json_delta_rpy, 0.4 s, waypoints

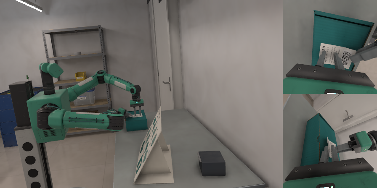R 586 183 104, 69 67 -27, 39 -3 92, 10. L 663 190 97, 0 -1 -100, -100 10 0, 29. Base. Camera 437 -1608 647, 15 97 -21, 98 -17 -9

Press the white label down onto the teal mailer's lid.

{"right": {"position": {"x": -19.7, "y": 3.4, "z": 5.0}, "rotation": {"roll": -0.3, "pitch": -0.6, "yaw": -0.1}}, "left": {"position": {"x": 0.0, "y": 0.0, "z": -7.0}, "rotation": {"roll": 0.0, "pitch": 0.3, "yaw": 0.2}, "grip": 0.27}, "base": {"forward": 0.0, "left": 0.6, "turn_left": 0.0}}
